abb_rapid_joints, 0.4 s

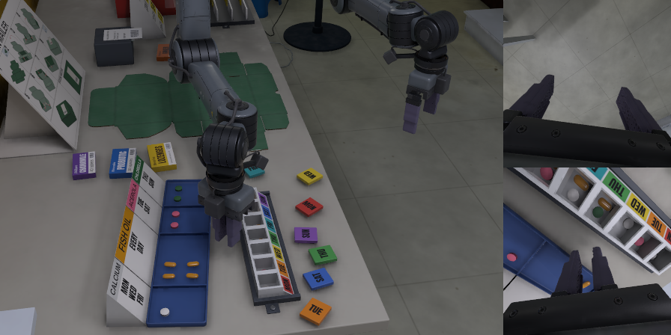R joints 1 6 33 92 35 -97 19, 343 -522 855, 0 0 -100, 100 6 0, 19. L joints 22 -10 -34 78 22 -102 14, 493 -17 929, 0 0 -100, 0 100 0, 94. Torso joints 549. Base. Camera 925 -1209 1669, -49 64 -59, 80 61 0
T_ROB_R: MoveAbsJ [1.4,5.6,32.7,91.5,34.9,-97.0,19.1], vmax, fine, tool0;
T_ROB_R: g_MoveTo 19.2;
T_ROB_L: MoveAbsJ [22.2,-10.2,-34.5,77.5,21.8,-102.3,14.2], vmax, fine, tool0;
T_ROB_L: g_MoveTo 94.0;
Set_torso [548.8];
Set_base [0.0,0.0,0.0];

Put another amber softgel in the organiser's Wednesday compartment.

T_ROB_R: MoveAbsJ [5.6,8.6,39.6,82.6,49.0,-93.8,38.4], vmax, fine, tool0;
T_ROB_L: MoveAbsJ [22.3,-10.2,-34.5,77.5,21.8,-102.4,14.2], vmax, fine, tool0;
